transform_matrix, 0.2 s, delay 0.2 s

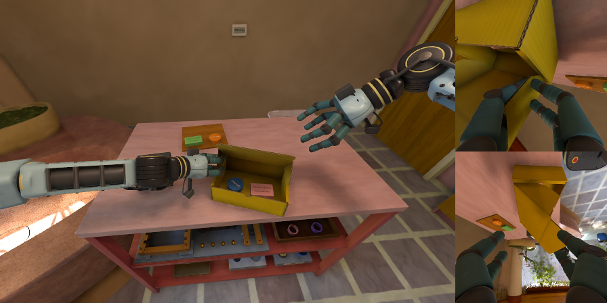R 536 -125 255, 2 69 -72, -100 4 1, 80, tips 18 -48 131, 19 48 131, -19 48 131, -19 -48 131. L 527 109 111, 69 -56 -46, 46 83 -31, 0, tips 18 6 131, 19 -10 132, -19 -10 131, -19 5 130. Base. Head 10 41. Camera 136 14 510, 74 13 -66, 17 -99 0
right matrix: -0.033 -0.999 0.025 0.536 -0.718 0.041 0.695 -0.125 -0.695 0.005 -0.719 0.255; gripper: 0.080; thumb: 0.018 -0.048 0.131; index: 0.019 0.048 0.131; middle: -0.019 0.048 0.131; ring: -0.019 -0.048 0.131
left matrix: -0.557 0.462 0.690 0.527 0.000 0.831 -0.556 0.109 -0.830 -0.310 -0.463 0.111; gripper: 0.000; thumb: 0.018 0.006 0.131; index: 0.019 -0.010 0.132; middle: -0.019 -0.010 0.131; ring: -0.019 0.005 0.130
base: 0.000 0.000 0.000
head: 0.171 0.715

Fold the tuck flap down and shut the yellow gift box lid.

right matrix: -0.015 -1.000 0.018 0.542 -0.717 0.023 0.696 -0.007 -0.696 -0.002 -0.718 0.260; middle: -0.019 0.049 0.131
left matrix: -0.566 0.463 0.682 0.527 0.000 0.827 -0.562 0.109 -0.824 -0.319 -0.468 0.108; thumb: 0.019 -0.003 0.128; index: 0.019 0.007 0.123; middle: -0.019 0.007 0.122; ring: -0.019 0.000 0.129
